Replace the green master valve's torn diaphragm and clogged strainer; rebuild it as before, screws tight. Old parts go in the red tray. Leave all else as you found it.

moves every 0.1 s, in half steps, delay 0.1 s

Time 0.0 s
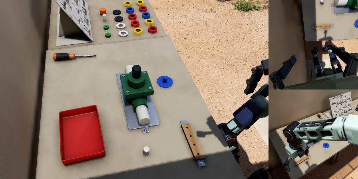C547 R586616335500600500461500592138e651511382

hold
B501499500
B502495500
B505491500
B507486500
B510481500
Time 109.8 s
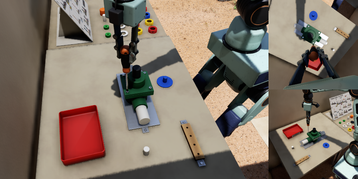C547 R495612389500600500584500445032e568519432

R498508502500392498500
R498508500500388498500e483508522
R498508500500388500500e483508526
R500508502498386500500e487508524
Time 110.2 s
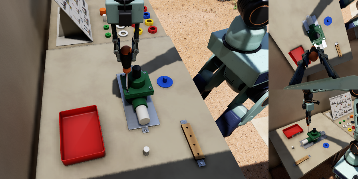C547 R495613389500600500599500514032e566520435

R498508502498386500500e487508522
R498508500500386500500e485510522
R498508500500388500500e483512524
R498508500500388500500e483512524
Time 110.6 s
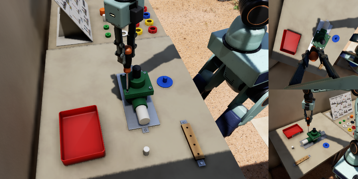C547 R495613389500600500556500583032e563522440

R498508500498386500500e483512526
R498506500500386500500e481516528
R498506500500386500500
R498506500498388500500
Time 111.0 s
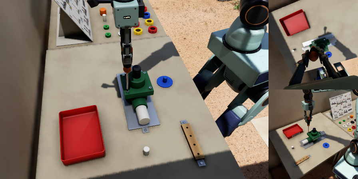C547 R495613389500600500486500599032e559525445

R498506500498388500500e476520531
R498506500500386500500
R498506500500386500500e472528532
R498506500498388500500
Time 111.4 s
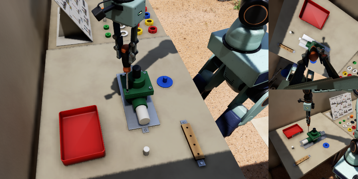C547 R495613389500600500417500556032e555529451

R498506500498388500500
R498506500498388502500e472534532
R498506500498386502500
R498506500498386500500
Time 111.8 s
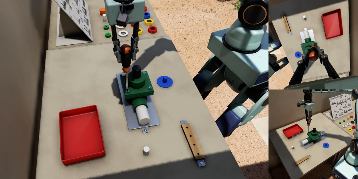C547 R495613389500600500403500477032e549535457

R498506498498386500500e471538526
R500506498498394502500
R498506500498434500500
R498506500498476500500
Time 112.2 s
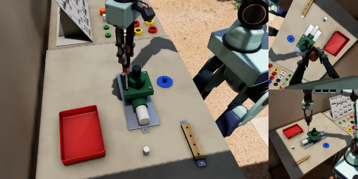C547 R495613389500600501460501408032e543542461

hold
hold
R498496498
R498488498498508500500
